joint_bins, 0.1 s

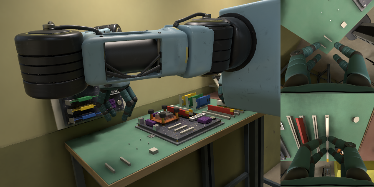R joints 89 75 -101 124 -97 80 -40, 384 -284 44, 0 0 -100, 0 -100 0, 0, tips 19 -7 130, 19 8 131, -19 9 131, -19 -7 131. L joints 99 85 -89 133 -83 97 -93, 346 299 151, 0 0 -100, -79 -62 0, 33, tips 19 24 131, 19 -24 131, -19 -24 131, -19 24 131. Torso joints 688. Base. Camera -227 592 350, 82 -54 -22, -57 -82 -11

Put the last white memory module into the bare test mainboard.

131 122 132 127 132 133 132 0 128 128 128 128 128 128 128 128 128 128 128 128 128 128 128 128 128 128 128 75 128 128 128 128 128 128 128 128 128 128 128 128 128 128 128 128
